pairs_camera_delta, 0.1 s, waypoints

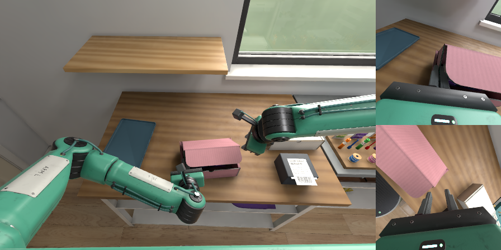R 212 62 640, -6 31 95, 40 -86 31, 33. L -12 146 702, -9 -43 90, 99 -11 5, 2. Base. Head -1 49. Camera 734, 0 -66 -75

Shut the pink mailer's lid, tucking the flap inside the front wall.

R: position x=-49 y=+4 z=-2 rotation rx=-4.6 ry=-4.5 rz=-13.8 grip=+10 | L: position x=+0 y=+0 z=+0 rotation rx=-0.7 ry=+0.3 rz=-0.1 grip=-2 | base forward=+0 left=+0 turn_left=+0.0 | head pan=+0.3 tilt=-0.1
